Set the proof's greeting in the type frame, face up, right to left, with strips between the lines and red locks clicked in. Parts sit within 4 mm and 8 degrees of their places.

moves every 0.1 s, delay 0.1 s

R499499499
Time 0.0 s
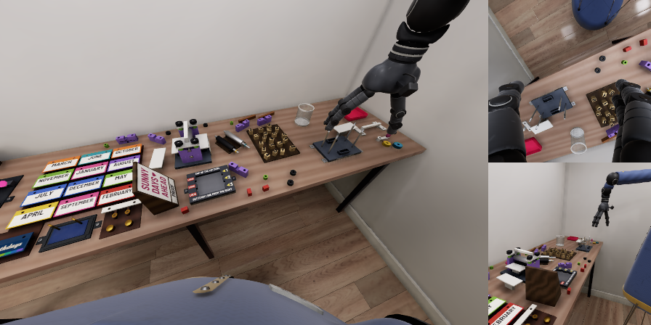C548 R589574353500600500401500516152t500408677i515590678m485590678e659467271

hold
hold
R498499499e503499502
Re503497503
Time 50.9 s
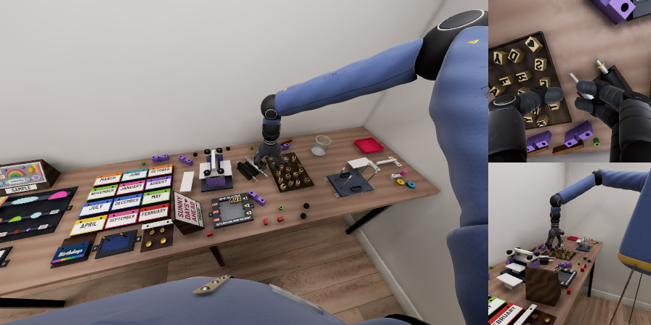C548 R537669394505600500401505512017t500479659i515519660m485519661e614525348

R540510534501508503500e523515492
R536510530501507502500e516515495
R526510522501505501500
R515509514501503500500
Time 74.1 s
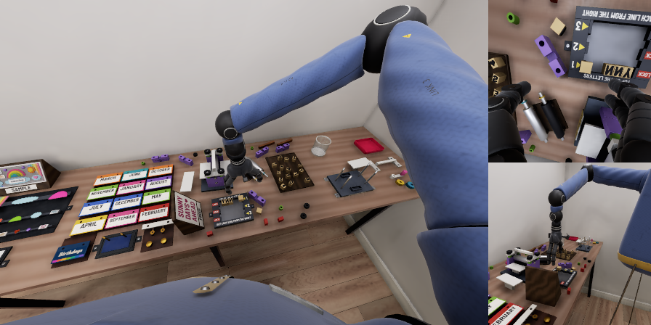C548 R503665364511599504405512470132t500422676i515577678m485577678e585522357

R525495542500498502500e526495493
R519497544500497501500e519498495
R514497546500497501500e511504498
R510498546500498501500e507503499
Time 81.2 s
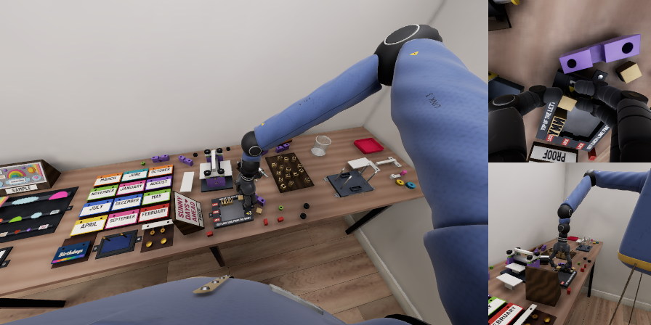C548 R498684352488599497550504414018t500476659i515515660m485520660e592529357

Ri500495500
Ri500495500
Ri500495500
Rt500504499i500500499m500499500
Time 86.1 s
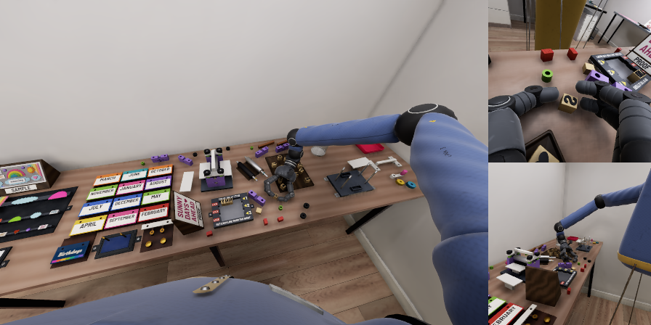C548 R538684353455548425411472535033t500471659i515524659m485529660e626568344

hold
hold
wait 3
R499496499
R499494499
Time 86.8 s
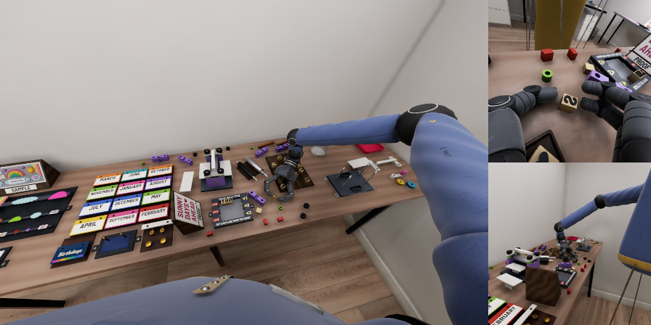C548 R538684353455548425411472535034t500471659i515527660m485528660e626568344

R500491501
R502490504
R504488508
R506487510502500498500
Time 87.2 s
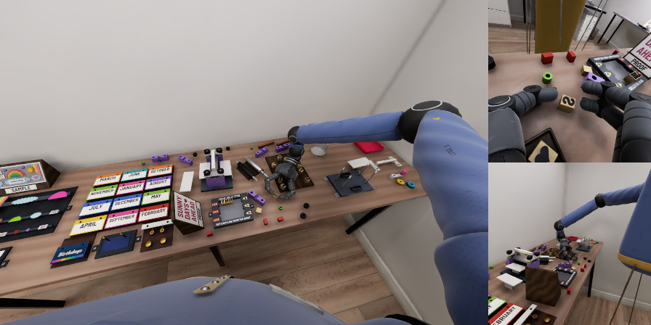C548 R539680355455548425411472535034t500471659i515527660m485528660e626565344

R504488507511500493500e515482493
R501489502520500488500e530476484
R498490498525500485500e530473482
R496491496528500483500e525472485
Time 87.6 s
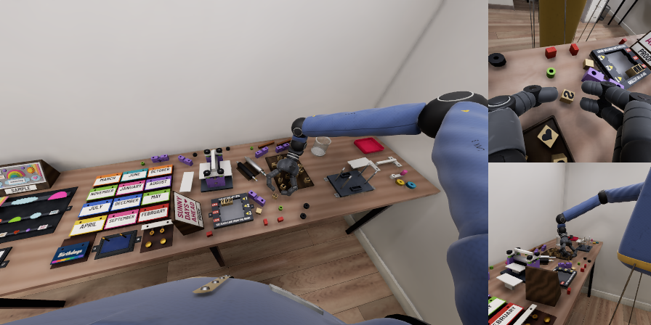C548 R541677357465572440407478528034t500471659i515527660m485528660e636555338

R495492496529500483500e515472488
R495494496529500483500e505473495
R494495496528500483500
R495494496526500484500
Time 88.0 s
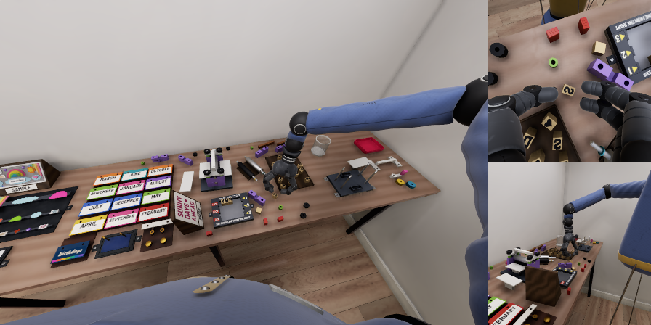C548 R539675357487597478403492522034t500471659i515527660m485528660e639543337

R496496496520500488500
R498497497514500492500
R499499498
R499499499502500499500
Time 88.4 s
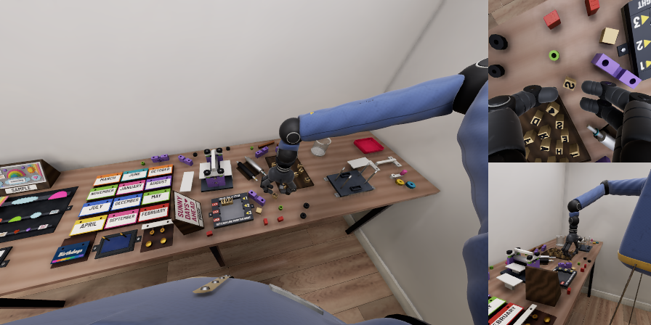C548 R539674356499600499402499521034t500471659i515527660m485528660e634539340

hold
hold
hold
hold
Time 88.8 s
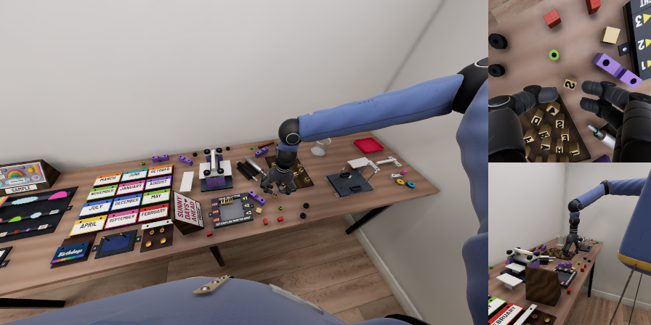C548 R539674356499600500402499521034t500471659i515527660m485528660e634539340

R498499499
R498500499
hold
hold
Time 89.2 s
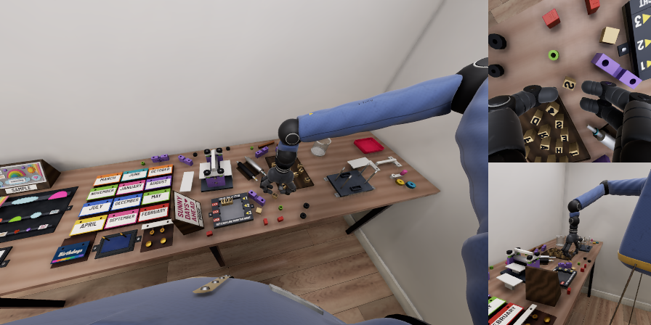C548 R539675356499600500402499521034t500471659i515527660m485528660e633539340

hold
R499497499500494500500t500507500i500495500m500495500
R499495499500487500500e498493500
R499496500500478500500i500495500m500495500
R499497500500469500500t500503500i500495500m500495500
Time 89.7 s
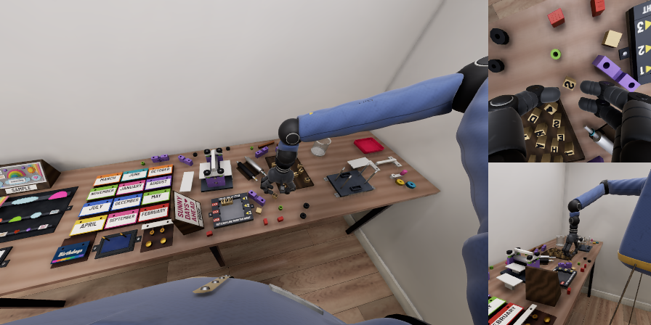C548 R539674356499600500400499507025t500476659i515523660m485524660e633537340

R500499499500464499500
R499499500500463499500t500498499i500499500m500499500e495492502
R498499500500463500500t500501498i500498499m500498499
R499498500500464500500t500499500i500499500m500499500e497492500
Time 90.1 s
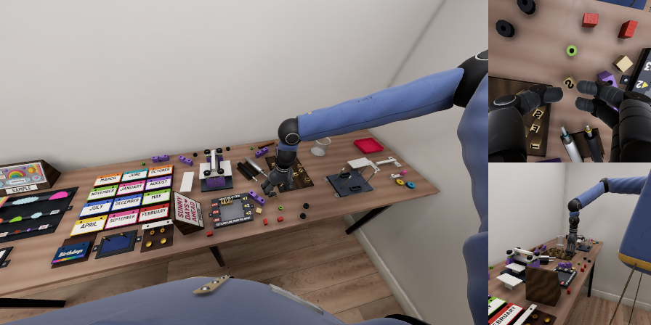C548 R539674357500600500411500454020t500477659i515520660m485520660e631533341

R500499500500464500500t500502499i500498499m500498499
R499501500500466500500t500502500i500500501m500500501
R499507499500477500500i500499500m500499500
R499512499500490500500t500501501i500501501m500500501e496506503
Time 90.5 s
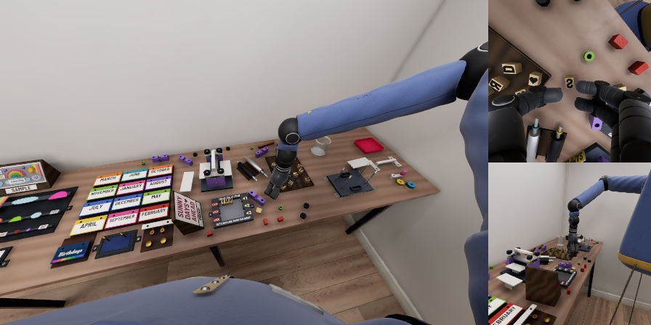C548 R539674357500600500445500416017t500479658i515519660m485519660e629532342

R499509499500497500500e498505502
Ri500501500
R499499499
hold
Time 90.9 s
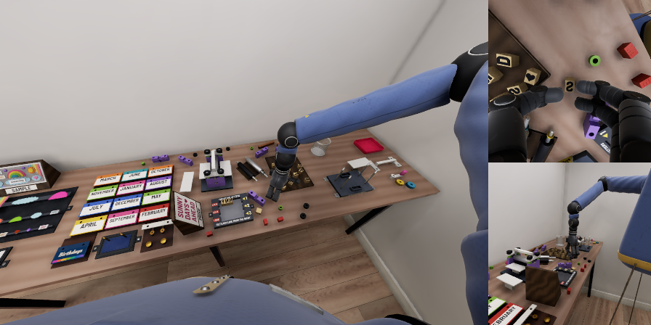C548 R539678357500600500450499413017t500479659i515519660m485519661e629533342

Rm500500499
R499503499500500499500
R498508499
R498511499
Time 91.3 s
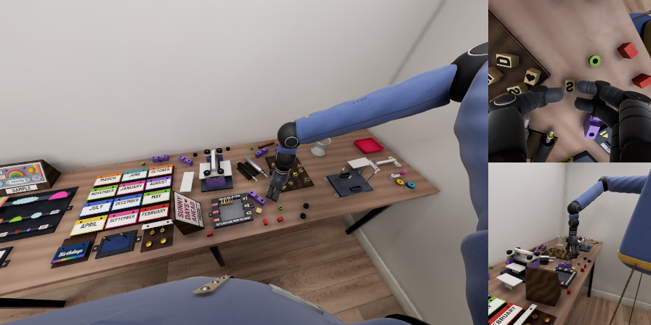C548 R539680357500600499450500413017t500479659i515519660m485519660e628534343

R499510500
R499508499
R499505499
R499502499
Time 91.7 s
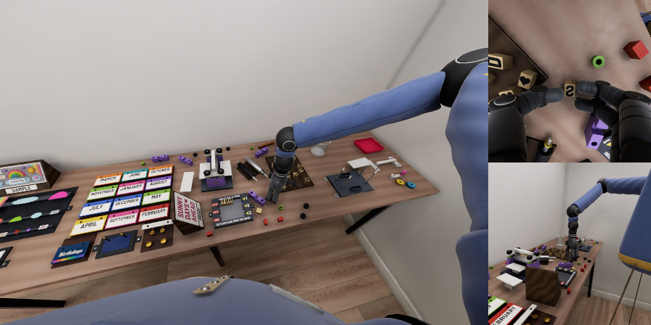C548 R539684357500600499450500414017t500480659i515519660m485519660e627537344

hold
hold
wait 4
R500498500
hold
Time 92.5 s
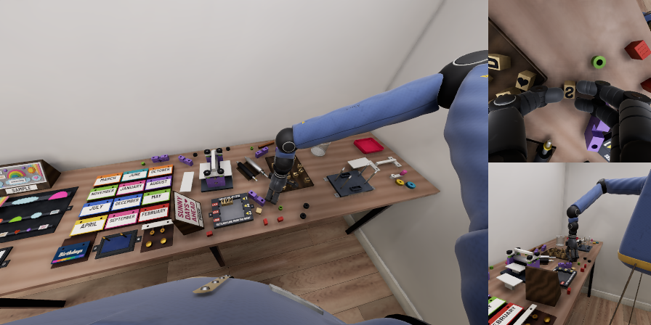C548 R539684357500600500450500413017t500480659i515519660m485519660e627538344

R499499499
hold
Rt500504500i500496500m500496500
Rt500505500i500495500
Rt500505500i500495500m500495500
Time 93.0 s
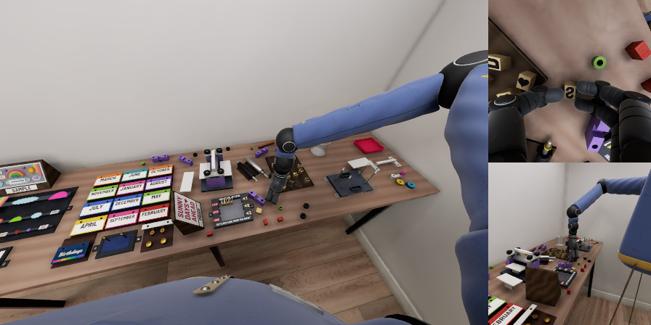C548 R539684357500600500450500414013t500482659i515518660m485517660e627538344

Rt500499500i500500499m500500501
Rt500501498i500499499m500499499
Rt500502497i500498498m500498498
R499498499t500503498
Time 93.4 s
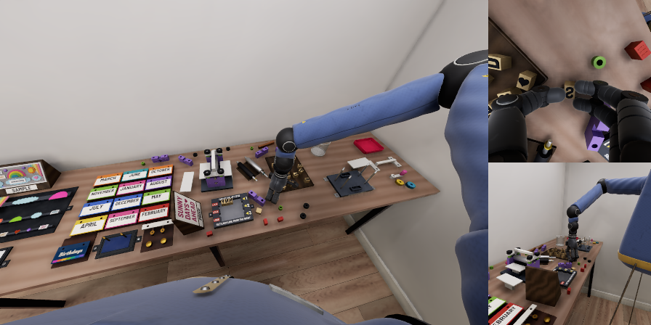C548 R539684357500600500450500413012t500482658i515516660m485516660e627538344

R499491499i500497499
R499483499
R498473499e504481495
R494467499500502500500e502476495
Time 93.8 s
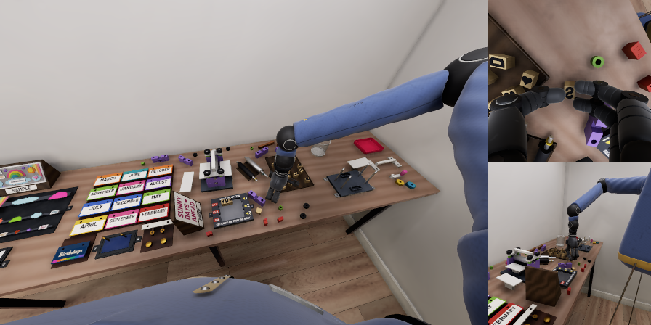C548 R539679356500600500450500413012t500482658i515516660m485516660e628532342

R479470497500509500500e489483503
R462478494500518499500e473493514
R448487493500525499500e461502521
R440495492500529500500e455510523
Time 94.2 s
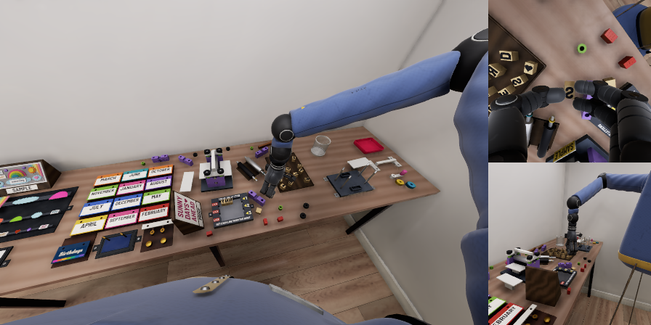C548 R528668355500600500434500425012t500482658i515516660m485516660e617528348

R438499492500531500500e451514523
R441501491500530500500e450516521
R449505491500525500500e458518516
R459508493501520501500e466519511
